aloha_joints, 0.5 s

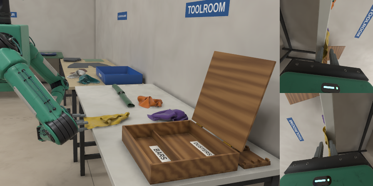R joints 42 31 -117 113 -63 -95 19, 424 -68 856, 98 19 3, 3 -1 -100, 22. L joints 39 26 -113 111 -62 -97 16, 422 40 859, 99 -14 3, -3 0 100, 22. Torso joints 703. Base. Camera 309 -1423 1378, 28 93 -24, 96 -28 4
[0.676, 0.461, -1.966, 1.939, -1.088, -1.687, 0.272, 0.20, 0.735, 0.536, -2.041, 1.965, -1.104, -1.652, 0.340, 0.20, 0.703, 0.000, 0.000, 0.000]

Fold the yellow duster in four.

[0.687, 0.473, -1.943, 1.966, -1.022, -1.658, 0.258, 0.20, 0.748, 0.548, -2.020, 1.992, -1.040, -1.619, 0.334, 0.20, 0.703, 0.000, 0.000, 0.000]
